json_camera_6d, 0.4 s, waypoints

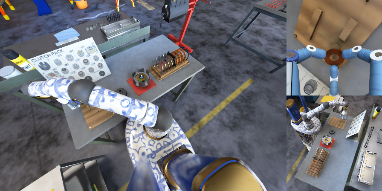R -455 35 693, 31 26 91, -77 64 8, 34, tips 0 -26 133, 22 13 132, -21 11 133. Base. Camera 688, 0 -47 -88
{"arm": {"position": [-0.455, 0.035, 0.693], "rotation": [0.564, 0.724, -0.397, -0.766, 0.639, 0.077], "gripper": 0.034, "thumb": [0.000, -0.026, 0.133], "index": [0.022, 0.013, 0.132], "middle": [-0.021, 0.011, 0.133]}, "base": [0.000, 0.000, 0.000]}

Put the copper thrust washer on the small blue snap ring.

{"arm": {"position": [-0.416, -0.003, 0.658], "rotation": [0.562, 0.723, -0.402, -0.764, 0.640, 0.084], "gripper": 0.019, "thumb": [0.000, -0.024, 0.131], "index": [0.017, 0.010, 0.130], "middle": [-0.016, 0.009, 0.130]}, "base": [0.000, 0.000, 0.000]}
